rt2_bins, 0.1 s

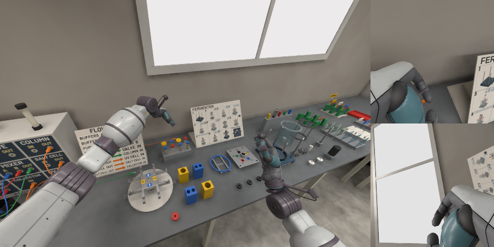R 526 -316 1194, 27 55 79, 92 -38 -6, 6, tips 24 39 133, 26 78 135, 8 54 93. L 892 22 1010, -13 -60 -79, -94 -19 30, 7, tips 24 -39 133, 26 -77 135, 9 -54 93. Base. Camera 151 -6 1537, 81 -6 -58, -7 -100 0

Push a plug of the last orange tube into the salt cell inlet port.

0 128 128 128 128 128 128 241 128 128 128 128 128 128 128 128 128 136 134 112 140 123 131 240 128 128 128 128 128 128 128 128 128 128 128 128
